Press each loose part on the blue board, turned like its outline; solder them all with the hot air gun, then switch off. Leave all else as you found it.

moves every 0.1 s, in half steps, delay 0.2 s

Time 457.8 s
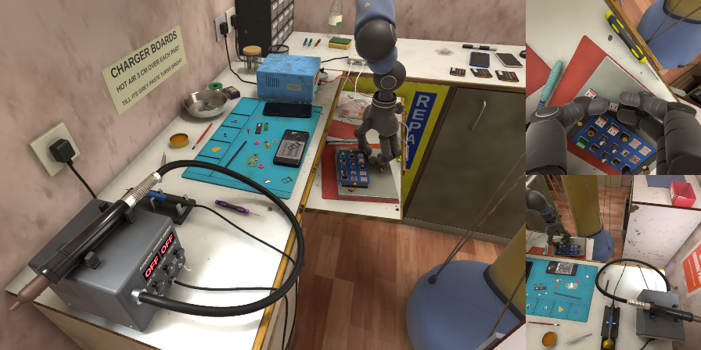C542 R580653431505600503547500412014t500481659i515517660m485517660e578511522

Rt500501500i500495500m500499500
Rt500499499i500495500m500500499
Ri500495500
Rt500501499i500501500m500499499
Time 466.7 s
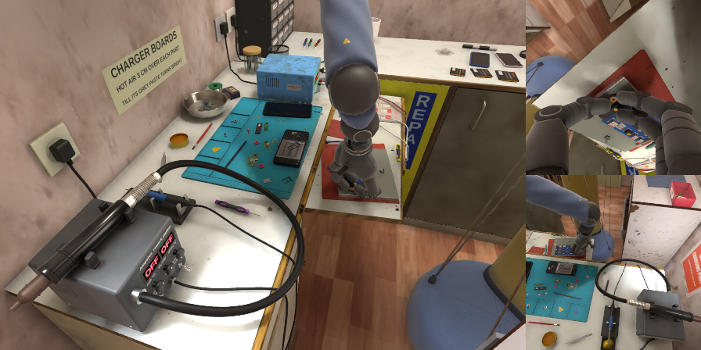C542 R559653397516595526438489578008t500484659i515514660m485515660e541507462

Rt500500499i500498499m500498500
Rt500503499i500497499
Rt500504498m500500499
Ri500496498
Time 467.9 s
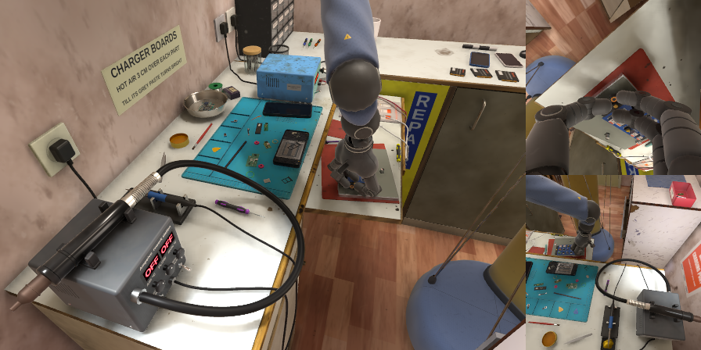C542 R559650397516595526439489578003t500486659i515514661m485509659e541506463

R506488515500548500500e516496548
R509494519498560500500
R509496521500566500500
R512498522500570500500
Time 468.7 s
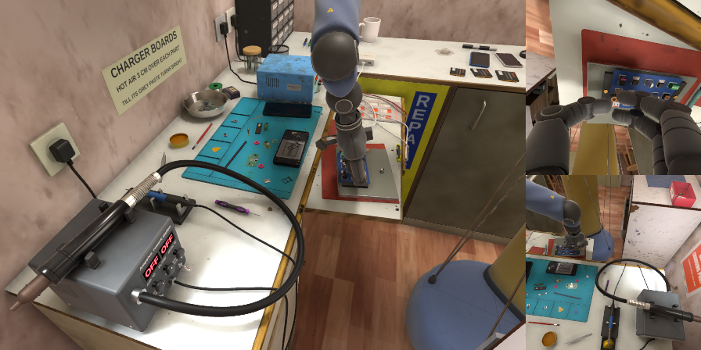C542 R562645404530595509508488599003t500486659i515514661m485509659e551506486

R504516501500512500500
R502514500
hold
R502498500500500500500
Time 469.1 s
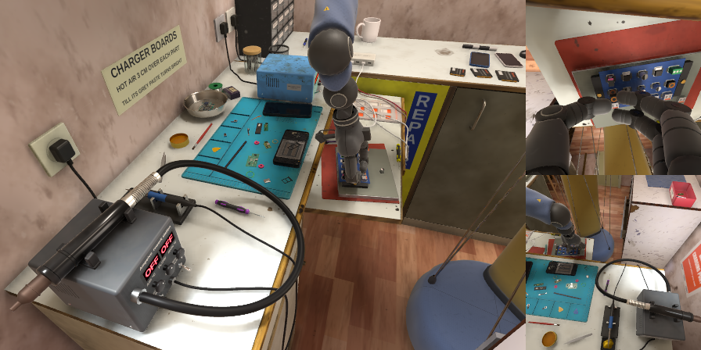C542 R563648406531595501532488594003t500486659i515514661m485509659e556508494

hold
hold
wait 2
R502500498t500505498i500493497m500499499
R504504497i500493496m500498499
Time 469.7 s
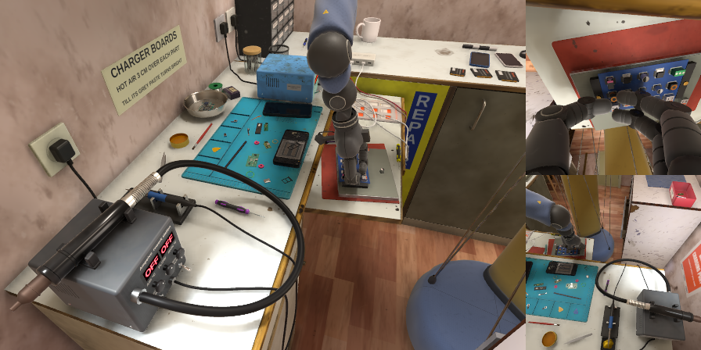C542 R563649406531595501532488594003t500486659i515514661m485509659e556509494

R504504497
R502502498t500505497
R502502498
R502502500
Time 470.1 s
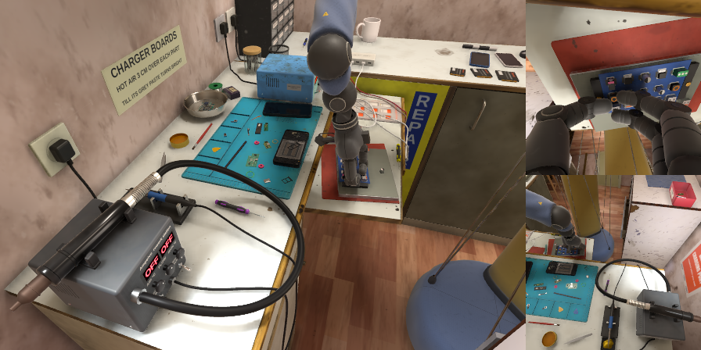C542 R563650406531595501532488594002t500487659i515514661m485508658e556510494

R502502500i500492496
hold
hold
R502500500t500502499i500496498
R502498500t500500501i500499500e500496502
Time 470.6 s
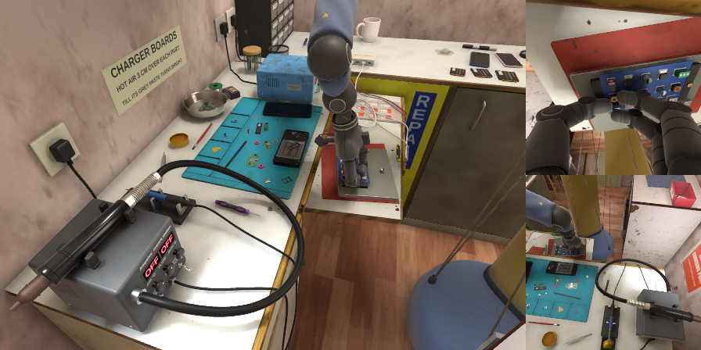C542 R563651406531595501532488594001t500487659i515514661m485507658e556510494

R502496500t500498500i500502500m500502500e498492498
R502492500t500497500i500503500m500503500e500496502
R502482500500504500500t500496499i500505500m500505500e506496511
R505472505500510500500t500496500i500503500m500508501e512488524
R511476520500530500500i500501499e531486552
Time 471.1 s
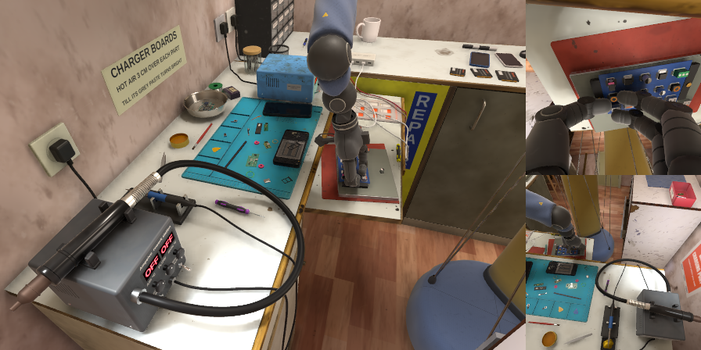C542 R563650406531595501532488594004t500485659i515515661m485508658e555509494

R520486537500552500500m500505501
R526490550500566500500t500500499
R529492554498572500500m500501501
R529494556498576500500
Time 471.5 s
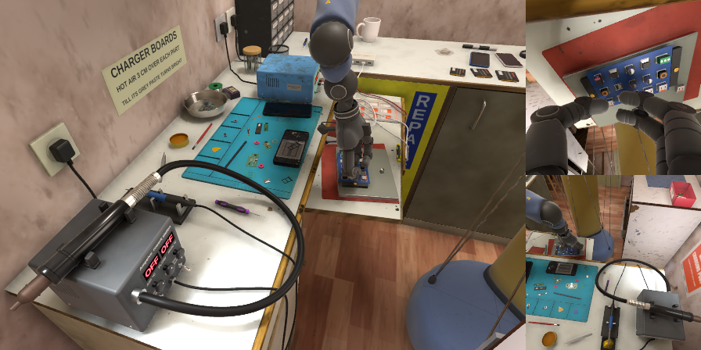C542 R565646410531595494552488584013t500481659i515518660m485516659e562507504

R527496554500576500500
R527496552500576500500
R529500554498576500500e600476583
R529502554498576502500e597472574
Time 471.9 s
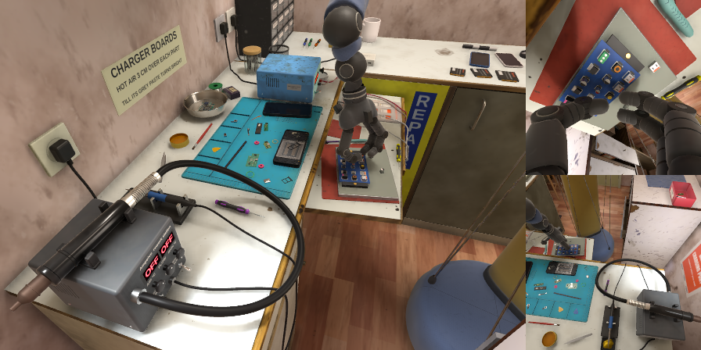C542 R570645422523595479589488543013t500482658i515517660m485517660e582505527

R527504552498574502500
R525506545498564500500
R520508535500550500500
R513516518500530500500
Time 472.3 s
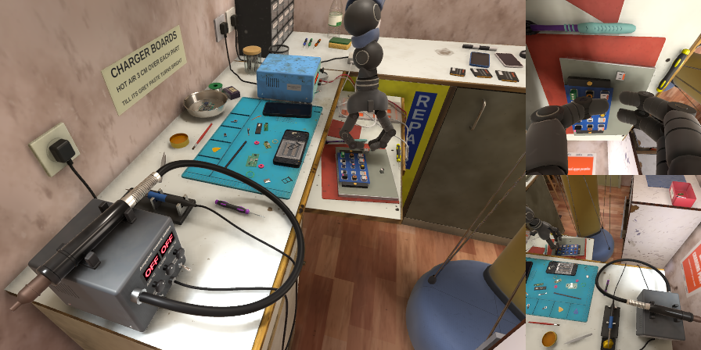C542 R575646434507595470599489488013t500482658i515517660m485517660e602500542

R505522507
R502516500
hold
hold
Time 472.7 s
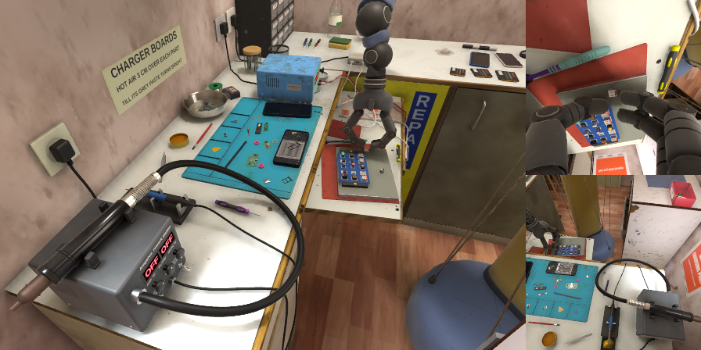C542 R578650439500595469592488464013t500482658i515517660m485517660e608499546

hold
hold
hold
hold
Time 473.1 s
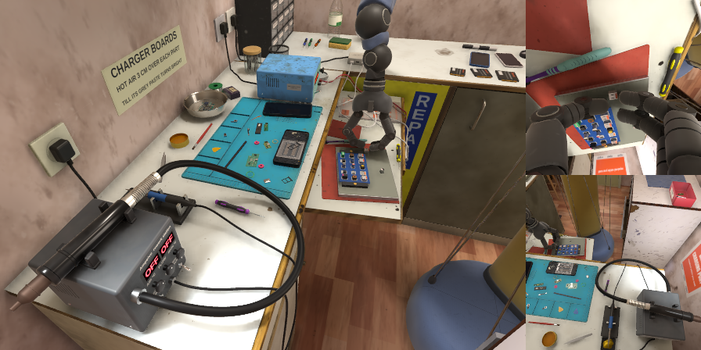C542 R578651439500595469593488464013t500482658i515517660m485517660e608499546

hold
R502502500
R500506500500502500500
R500506500
R502506500
hold
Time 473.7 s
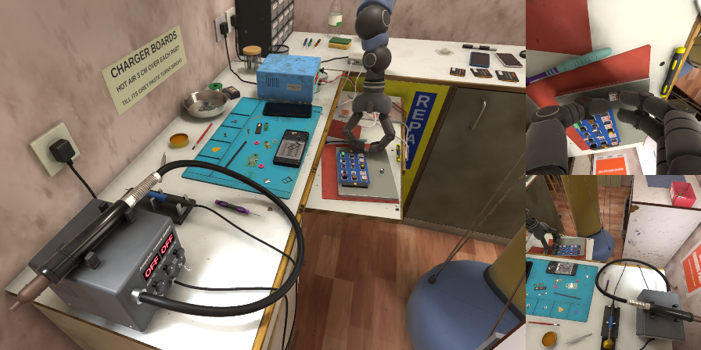C542 R577652439500595469592488464013t500482658i515517660m485517660e608500545

hold
hold
Rt500505500i500495500m500495500
hold
Ri500495500m500495500
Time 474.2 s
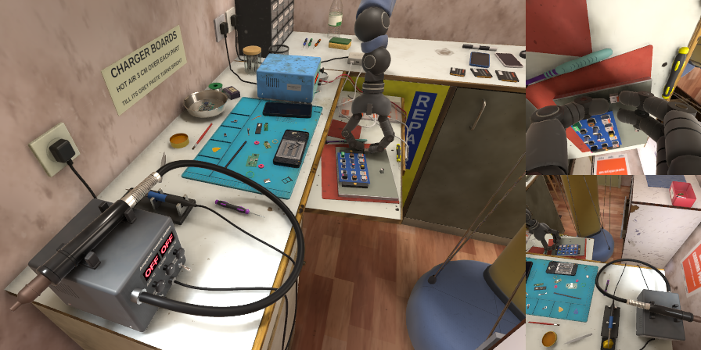C542 R577653439500595469592488463013t500482658i515517660m485517660e607500545

Rt500499500i500499500m500495500
Rm500495500
Rm500500499
Rt500503499i500497499m500500499
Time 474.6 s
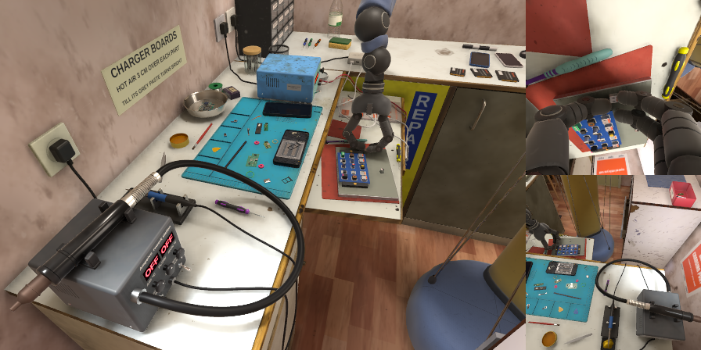C542 R577652439500595469592488463005t500485659i515514661m485511660e608500545

Rt500504499i500496499m500499499
hold
Ri500496498
hold
hold
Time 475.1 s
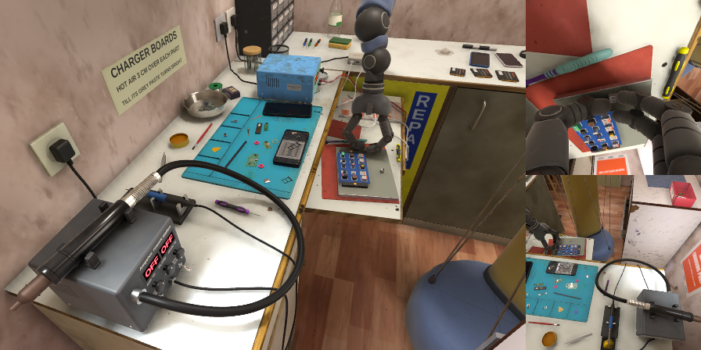C542 R577653439500595469592488463004t500485659i515514661m485508659e608500545

R504486499
R502474498
R499466492
R497464480
R489472457500498500500
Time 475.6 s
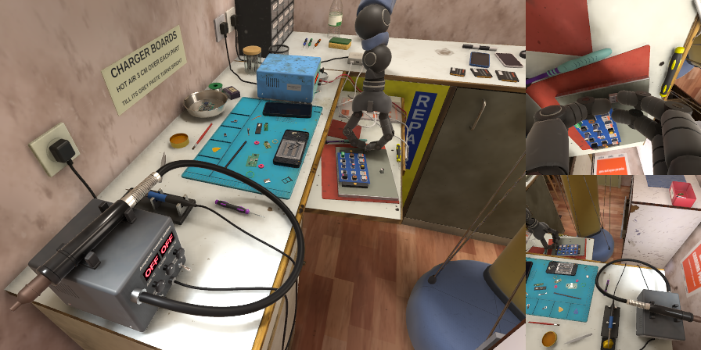C542 R577650439500595469592488463003t500485659i515514661m485508659e609499546

R479484430500496500500
R474494413500494500500e425526451
R471498407500494500500
R475502417
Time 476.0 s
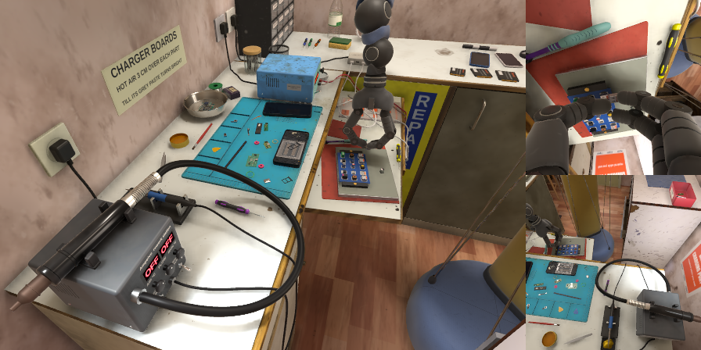C542 R575645431500595468593488465003t500485659i515514661m485508659e604501543

R481508434500498500500
R490514461500498502500
R497518484
R503512495
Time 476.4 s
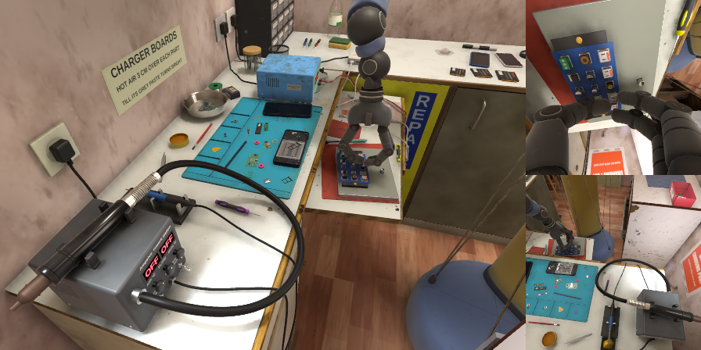C542 R569646414501595468594488467003t500485659i515514661m485508659e588507531

R502504498500500500500
hold
hold
hold
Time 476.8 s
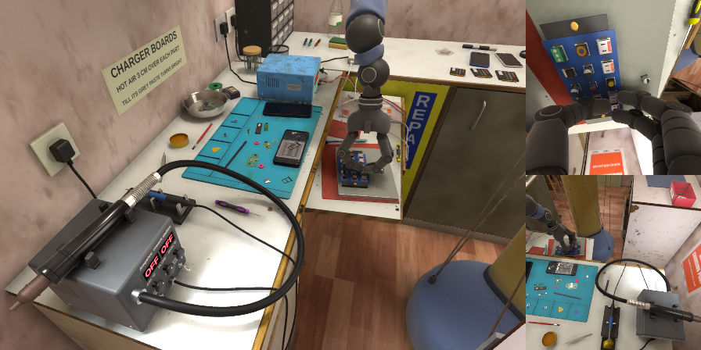C542 R568649411501595469594489468003t500485659i515514661m485508659e586509529

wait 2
R504500499500498500500t500504497i500495497m500499499
R504504501i500494497
R502504500t500505497m500498499
R502502500i500493497
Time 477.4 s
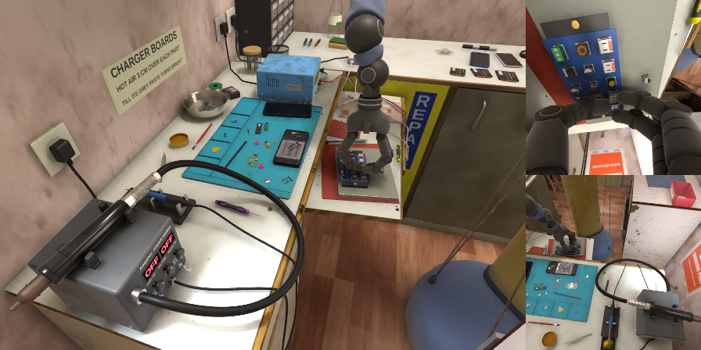C542 R568649411501595469594488468003t500485659i515514661m485508659e586509529

R502502500
R502502500
hold
hold
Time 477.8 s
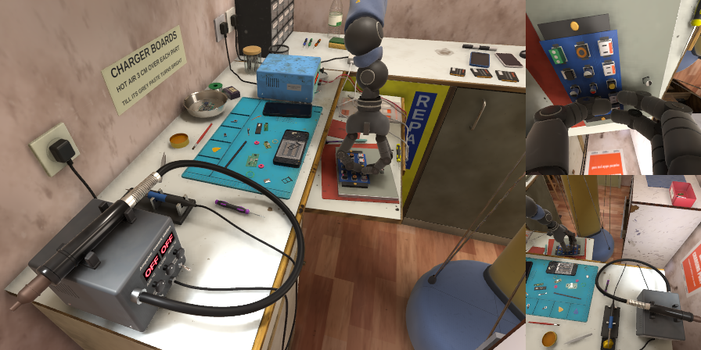C542 R568651411501595469594488469002t500486658i515514661m485506658e585510529

hold
Rt500502499i500496498
R504498499t500500501i500499500
R504496499t500498500i500502500m500502500
R504492499500498500500t500497500i500503500m500503500
R504482497500496500500t500496499i500505500m500505500
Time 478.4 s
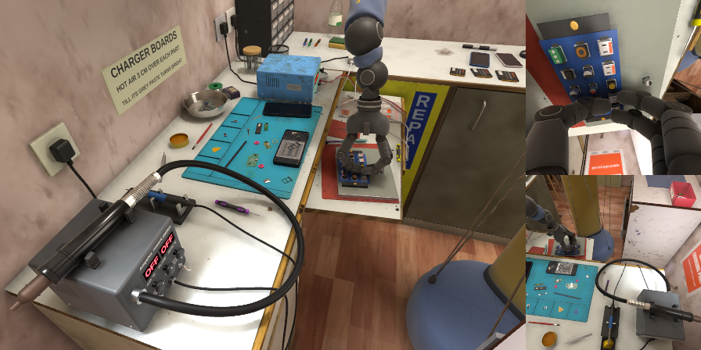C542 R568651411501595469594488469003t500485659i515514661m485506658e585510529

R504472497500490502500t500498500i500502500m500507501
R508478501500470502500m500507502
R514488502500450500500i500499499
R517492503502436500500m500503501e475490482
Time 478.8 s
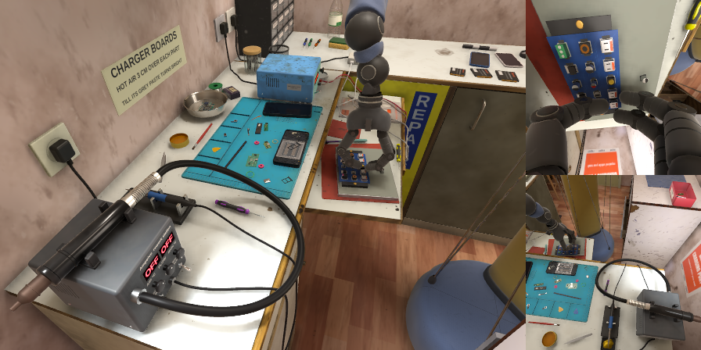C542 R569647411503595469596489475011t500482659i515518661m485512658e586508529

R517492503502428502500e465490471
R519494503502424502500i500499500e462494468
R523496502500424500500e459496462
R521496503500424500500e457496458
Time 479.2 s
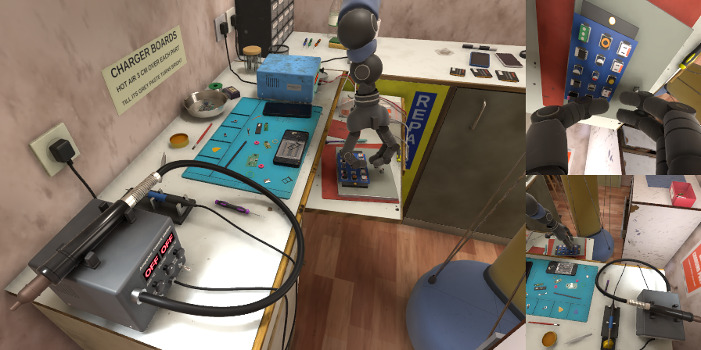C542 R572646412516595474596490524012t500482659i515517660m485516660e581507525

R521496503502424502500e456502454
R521496503502424502500e456504450
R523498502502424500500e453500447
R522500500500424500500e455500446
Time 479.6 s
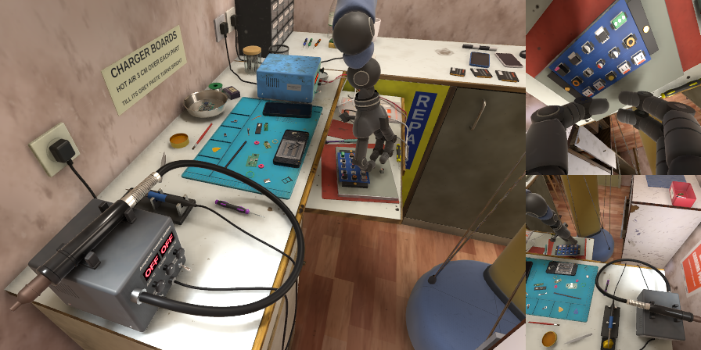C542 R577645413527595487567491574012t500482659i515517660m485516660e572506517

R522500500500424500500e457502444
R523502502500424502500e458504440
R520500501500426502500
R521502503502434500500
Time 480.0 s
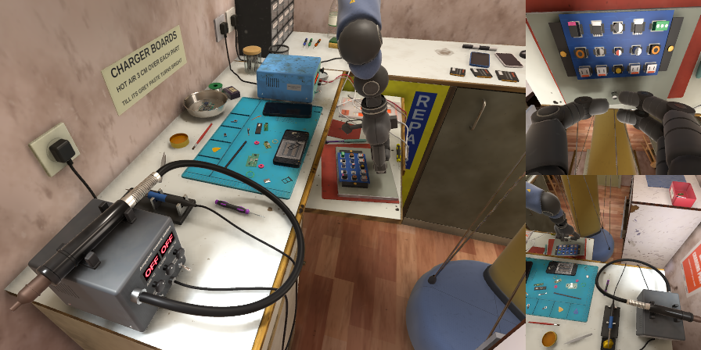C542 R582646414530596503516492598012t500482659i515517660m485516660e563506505

R518504501502446500500
R514512500500466500500
R508518499500484500500
R504512501500494500500
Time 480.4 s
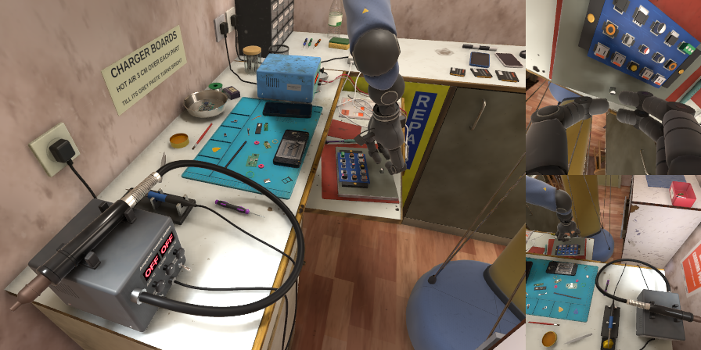C542 R585647415525596515471493595012t500482659i515517660m485516660e555507494

R502502500
hold
R502498498
hold
hold
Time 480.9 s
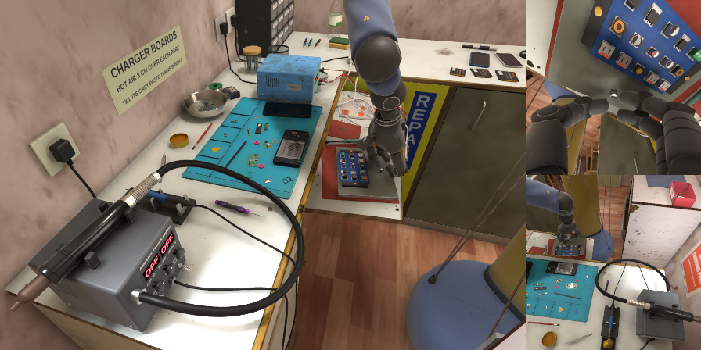C542 R585650415524596516466493594012t500482659i515517660m485516660e554509492

hold
R502502500
R502508500500498500500
R502510500
R502508500
R502504498
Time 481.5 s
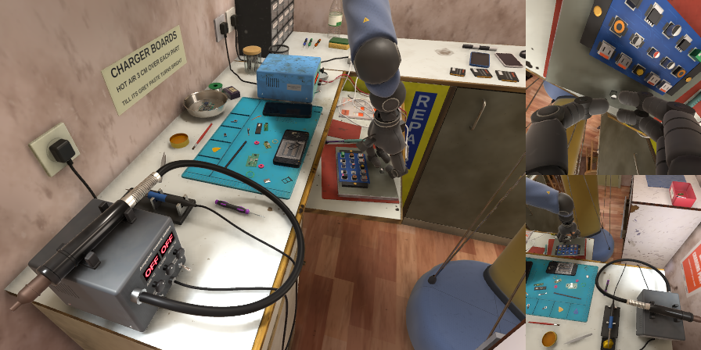C542 R586651415524596516466493594012t500482659i515517660m485516660e554510491

hold
hold
hold
hold
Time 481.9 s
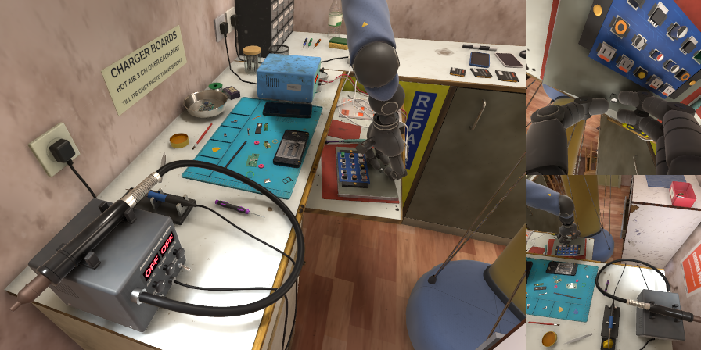C542 R585652415524596516465493594012t500482659i515517660m485516660e554511491

hold
R502498498
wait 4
R504496499
hold
R502498500
hold
hold
Rt500504500i500496500m500496501
Rt500505500i500495500
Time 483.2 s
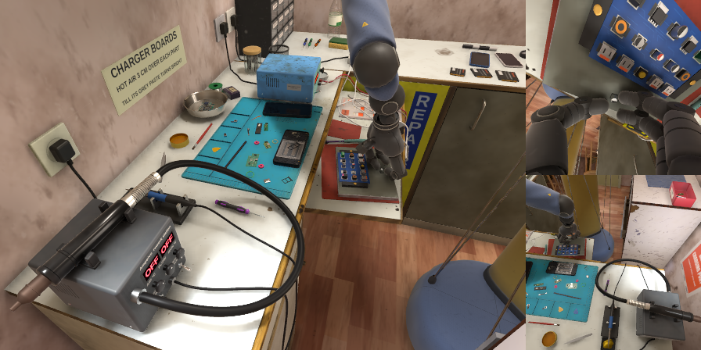C542 R585652415524596516465493594012t500482659i515517660m485516660e554511491

Rt500505500i500495500m500495500
Rt500504500i500495500m500494500
Rt500504500i500495500m500494500
Rt500500499i500499499m500500499
Rt500500498i500498498m500501499
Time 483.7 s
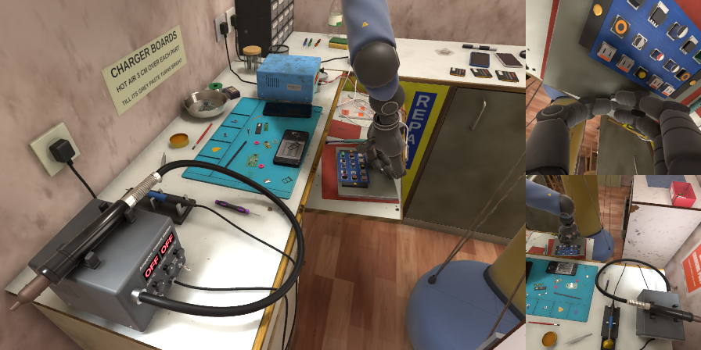C542 R585652415524596516465493594003t500487659i515512660m485512660e554511491

hold
Rt500503499i500496499m500498500
hold
hold
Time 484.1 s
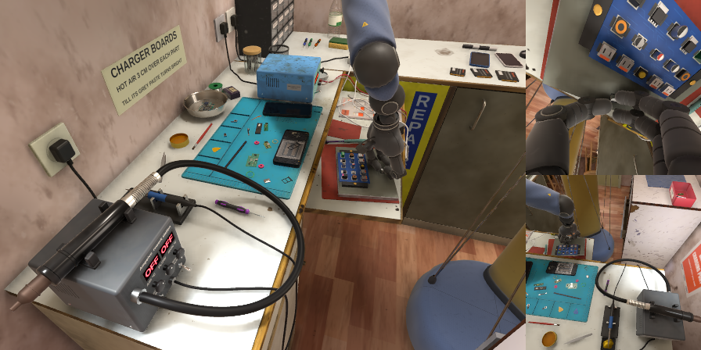C542 R585652415524596516465493594002t500486658i515511660m485510660e554511491

R504486499i500496498e498488500
R502474500
R498466498500504502500
R496466499500514500500
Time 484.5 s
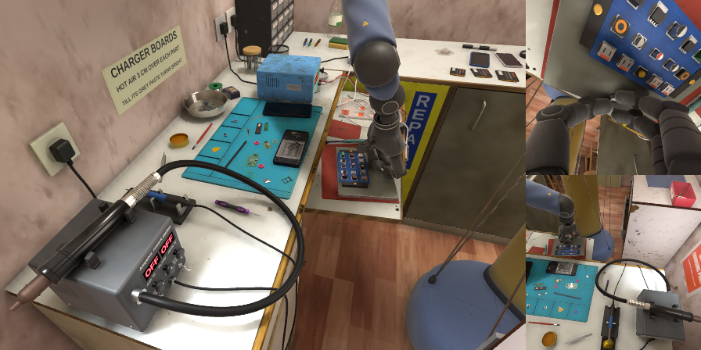C542 R586651415524596516465493594000t500487659i515512661m485508660e554510491

R489474498502532500500
R481486497502550500500
R473492494500562500500
R471492495500570500500
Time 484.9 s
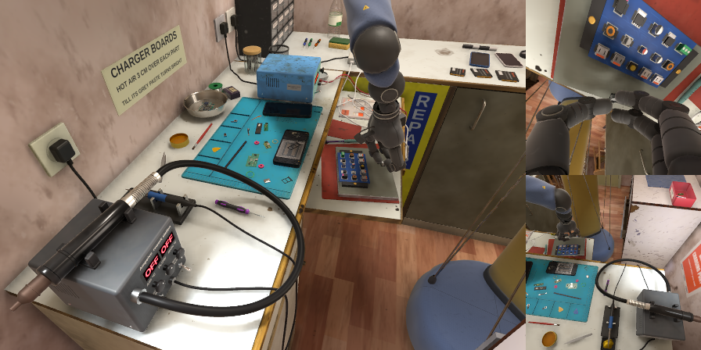C542 R584645415526596514477492597000t500487659i515512661m485507660e556506495

R471492497500572500500e536492551
R473496496500572502500
R473496494500572502500
R473498494500572500500
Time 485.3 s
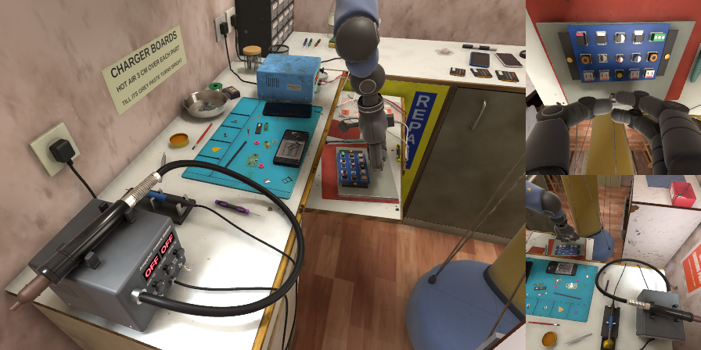C542 R577644414530595500528491596000t500487659i515512661m485507660e562505505

R471498495500572500500
R473500494500572500500
R473502494500572500500e537498541
R475504496500570500500
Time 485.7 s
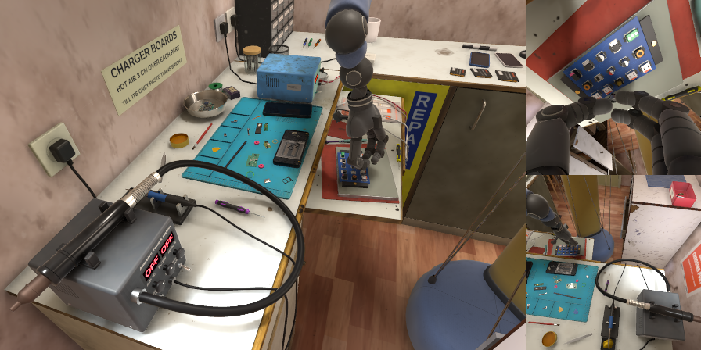C542 R571644413526596486574490567000t500487659i515512661m485507660e571506515

R477504496500562502500
R483506495500552502500
R491512497498532500500
R495516497498514500500
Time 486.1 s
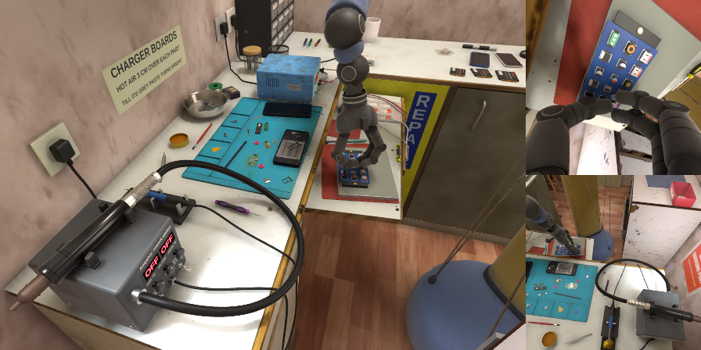C542 R564645412515596476597490521000t500487659i515512661m485507660e577506522

R500512498
hold
R502498500
hold
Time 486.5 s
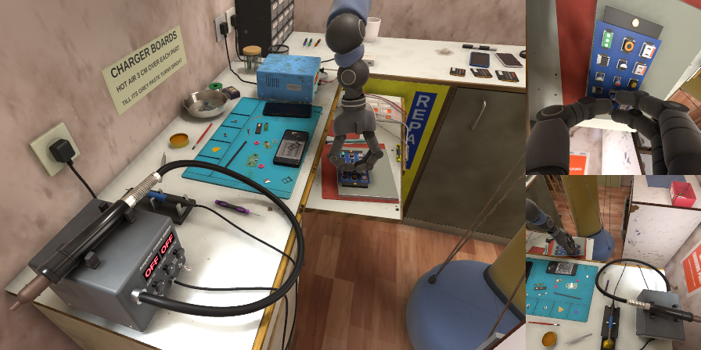C542 R562648411512596473599489506000t500487659i515512661m485507660e579508523

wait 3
R502498500500496502500i500495497
R504498499500494502500
R504498499500494500500
R502498498500492500500
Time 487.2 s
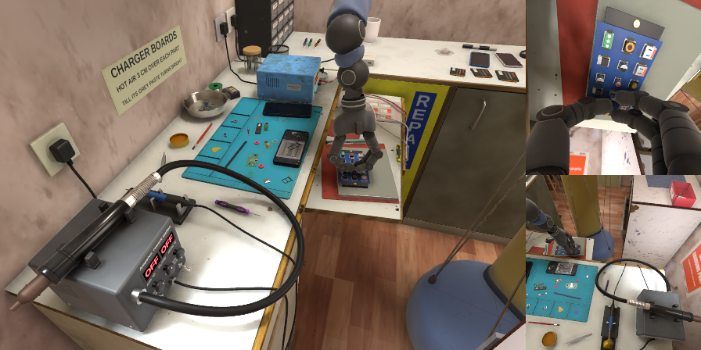C542 R562649411511596473599490507000t500487659i515512661m485507660e579508523

R502500498500492500500
R502500500500492500500
R502498500500492500500
R502498500500494500500
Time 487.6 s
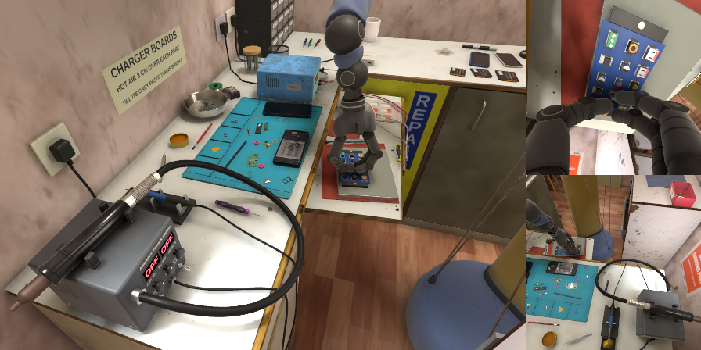C542 R562649411513596474599490513000t500487659i515512661m485507660e578509522

R504502499502496500500
R504502499
R502504498500498500500
R502504500
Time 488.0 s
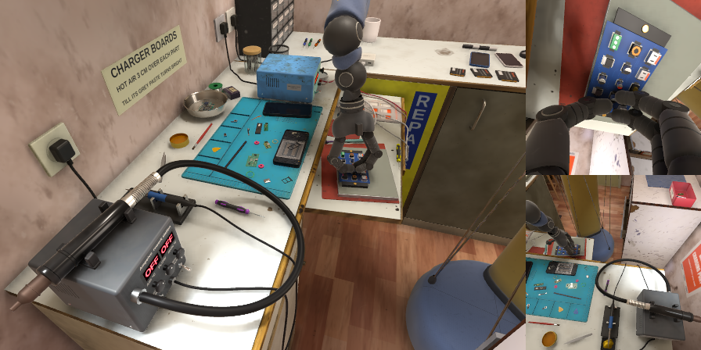C542 R563650412514596475598490517000t500487659i515512661m485507660e577509521

hold
hold
hold
R502500500t500501500i500497499
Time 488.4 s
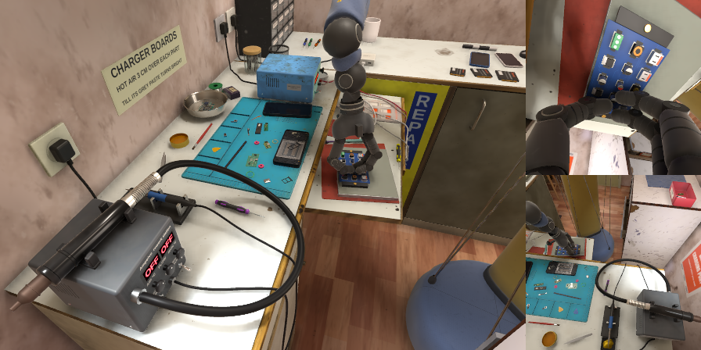C542 R563650411514596474598490518000t500487659i515512661m485507660e577509521

R502498500t500499500i500499500
R502496500t500498500i500502500m500502500
R502492500t500497500i500503500m500503500
R502482498t500497500i500504500m500505500
R504472497t500499499i500502499m500505500e501482506
R504468499i500500499
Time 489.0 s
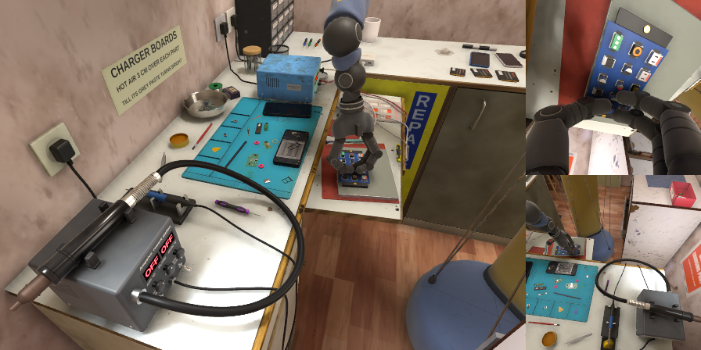C542 R562650412515596475598490518004t500485659i515514661m485509660e577509521

R502470500
R504482499
R502492498
hold
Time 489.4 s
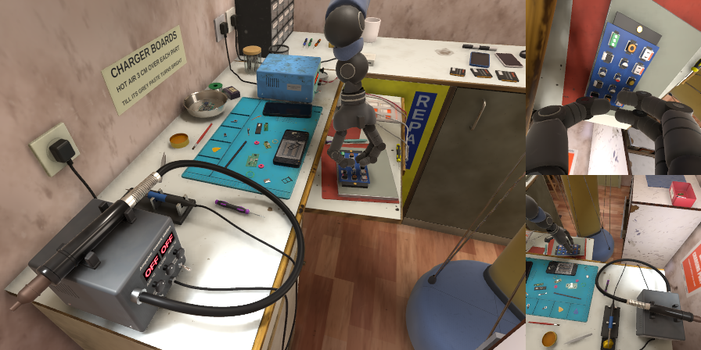C542 R563644412514596475598490518007t500484658i515515660m485513660e578506523

hold
hold
R504484499t500492501i500508500m500509501
R504466499t500483502i500517500m500517501
R499444496500494502500t500479504i500524507m500524507
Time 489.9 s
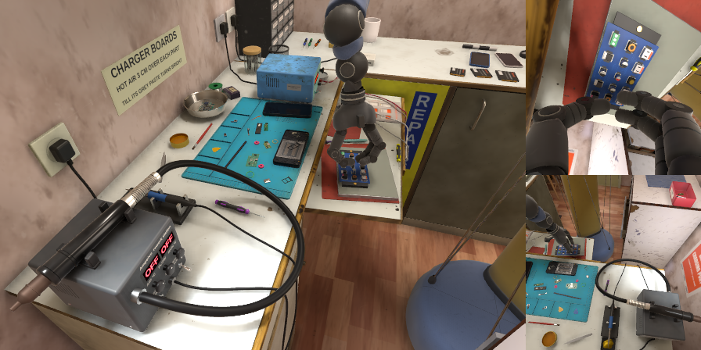C542 R562643411515596475598490518007t500484658i515514660m485514660e578505523

R494426489499486504500t500480512i500525517m500525517
R485408482497478509500t500473516i500527516m500528516
R475394472500472512500t500472512i500521508m500521508e489458498
R463394459503470520500t500476506i500520503m500520503e473456480
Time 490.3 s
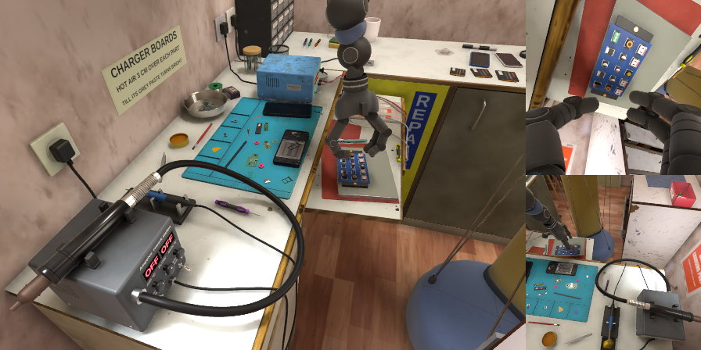C542 R562633411514596475597492523052t500463664i515538669m485537668e579501525

R453404447507470529500
R446416438512470535500
R436424431516472540500m500503500
R431436426519474542500e421468411
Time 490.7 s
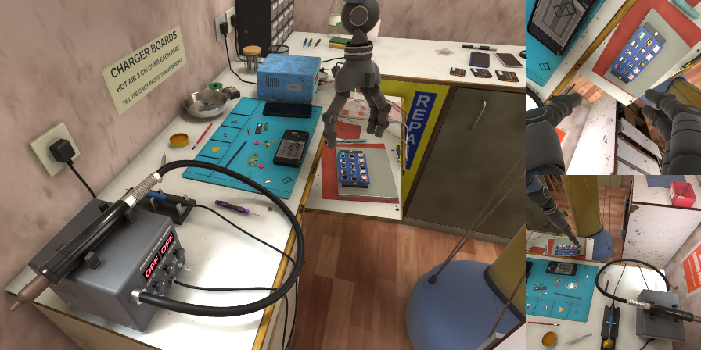C542 R553611403504597478590506543109t500433677i515564678m485564678e574493521

R429446420518474540500e421466397
R424456419520474539500
R422464417522476539500
R420472416522478539500
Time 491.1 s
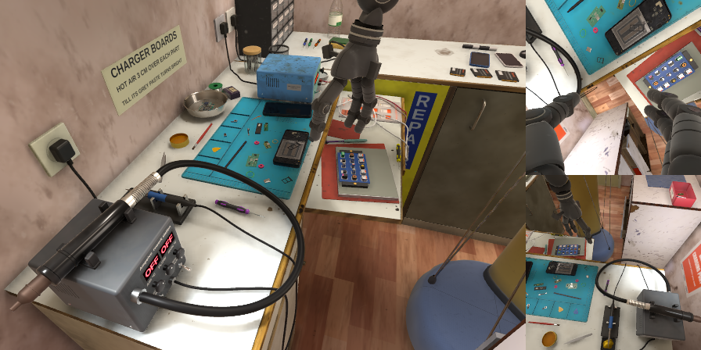C542 R538597387479597488574524563112t500432677i515566679m485567678e558486502

R419478414524478537500e437480362
R420488416526480536500
R417496414528480538500
R417506414530480538500
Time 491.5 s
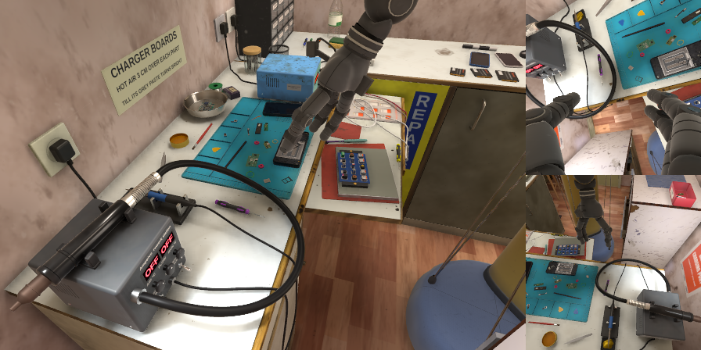C542 R519591370455589497554530579112t500432677i515566679m485567678e543481473

R418512416530482536500e472508349
R425520423530484534500e482500347
R430526430532486533500e493498341
R432536432531486529500e497520353
